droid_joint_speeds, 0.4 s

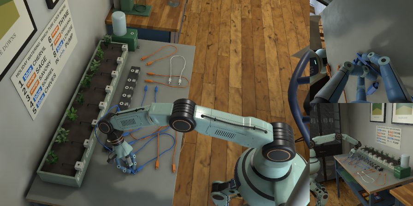R joints 2 66 47 23 89 34, 550 75 839, -44 40 -81, 59 -55 -59, 19, tips 0 27 107, 11 4 145, -13 6 146. Torso joints 275. Base. Camera 342 663 2072, 11 -63 -77, -98 -17 1

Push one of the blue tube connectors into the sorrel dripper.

[0.00, 0.00, 0.00, 0.00, 0.00, 0.00, 0.98, 0.000, 0.000, -0.009, 0.009, 0.010, 0.008, -0.007, 0.009, 0.005, 0.000, 0.000, 0.000, 0.000]
